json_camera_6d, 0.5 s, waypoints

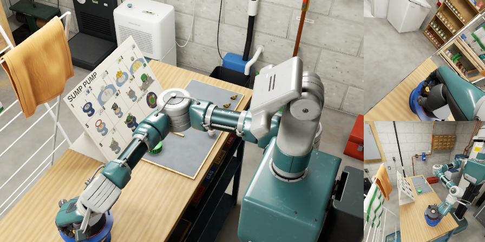R -280 308 1155, 7 71 70, -97 -10 20, 15, tips 15 25 125, 15 67 125, 6 43 75, -10 41 65, -21 39 59. Base. Camera 1194, -1 -72 -70
{"arm": {"position": [-0.280, 0.308, 1.155], "rotation": [-0.216, 0.693, -0.688, -0.974, -0.104, 0.200], "gripper": 0.015, "thumb": [0.015, 0.025, 0.125], "index": [0.015, 0.067, 0.125], "middle": [0.006, 0.043, 0.075], "ring": [-0.010, 0.041, 0.065], "little": [-0.021, 0.039, 0.059]}, "base": [0.000, 0.000, 0.000]}

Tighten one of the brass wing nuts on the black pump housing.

{"arm": {"position": [-0.268, 0.286, 1.173], "rotation": [-0.217, 0.693, -0.688, -0.974, -0.106, 0.200], "gripper": 0.015, "thumb": [0.015, 0.025, 0.125], "index": [0.015, 0.068, 0.125], "middle": [0.006, 0.043, 0.075], "ring": [-0.010, 0.041, 0.065], "little": [-0.021, 0.039, 0.059]}, "base": [0.000, 0.000, 0.000]}
